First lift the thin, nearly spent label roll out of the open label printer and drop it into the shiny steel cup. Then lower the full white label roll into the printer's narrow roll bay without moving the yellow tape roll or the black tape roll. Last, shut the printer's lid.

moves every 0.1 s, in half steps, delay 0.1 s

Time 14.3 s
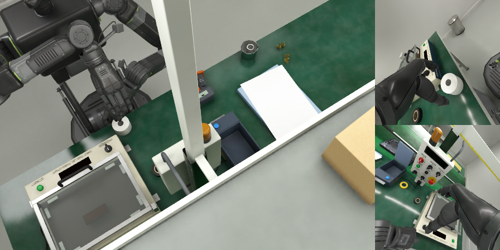C565 R427750393500600500551500414096t515488623i521606624m504606625r487607622l472604602e343713379 L406826410497598483585511552090t515506624i524401626m507401625r490460566l478461559e458822486

L496516502
hold
hold
hold
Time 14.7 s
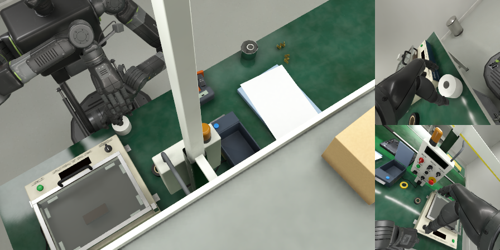C565 R427750393500600500551500414096t515488623i521606624m504606625r487607622l472604602e343713379 L405830409497598482586512550090t515506624i524401626m507401625r490460566l478461559e457823487

L499512503500498500500
L500528506
L500542506
L500544504t500497500i500502500m500502500
L498540501t500495500i500504500m500505500
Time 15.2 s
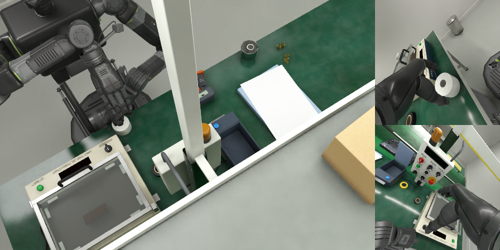C565 R427750393500600500551500414096t515488623i521606624m504606625r487607622l472604602e343713379 L405834410497598482585512551090t515506624i524401626m507401625r490460566l478461559e456824490

L496530502t500495500i500504500
L498516501t500495500i500504500m500505500
Lt500495500i500504500m500505500
Lt500495500i500504500m500505500
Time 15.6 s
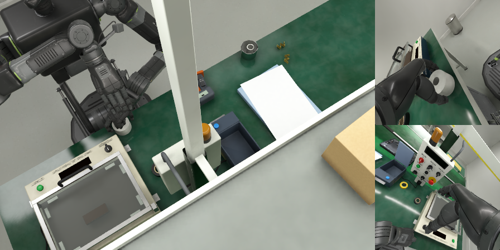C565 R427750393500600500551500414096t515488623i521606624m504606625r487607622l472604602e343713379 L405841410497598482585512551080t515500624i524405626m507406625r490460566l478461559e455825494

Lt500495500i500504500m500505500
Lt500495500i500504500m499500500
Lt500496500i500504500m500499500
Lt500501500i500504500
Lt500497500i500501500m500502500
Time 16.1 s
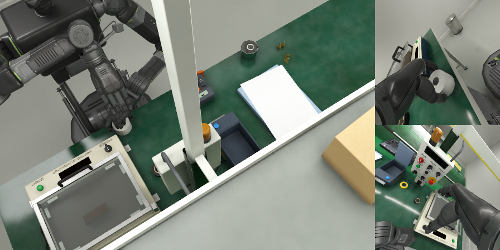C565 R427750393500600500551500414096t515488623i521606624m504606625r487607622l472604602e343713379 L405841410497598482585512551070t515495624i524412626m507409625r490460566l478461559e455825494

Lt501488500i500504500m500506499r500500498l501500498
Lt501479499i499508500m500510499r500500497
Lt501477498i499510500m500511499l501500497
Lt501477498i499512500m500512499r500500497
Lr500500497l501500498
Ll501500498
Lr500500497l500500498
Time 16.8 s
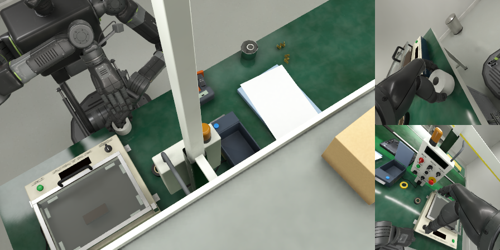C565 R427750393500600500551500414096t515488623i521606624m504606625r487607622l472604602e343713379 L405841410497598482585512551065t515492625i524412626m506411625r490460561l479461556e455825494

L498486501
L498462501r500499497l500500498
L499432498
L503406497500498500500l500499498e514482451
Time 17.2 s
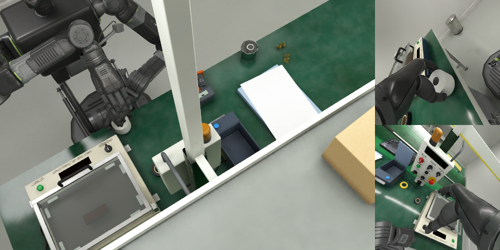C565 R427750393500600500551500414096t515488623i521606624m504606625r487607622l472604602e343713379 L405837410497598482585512551065t515492625i524413626m506411625r490460558l479460553e456825493

L521400494500492500500
L551414488500484500500r500499499
L580444480500474500500
L600468474500468500500r500499499l500499499
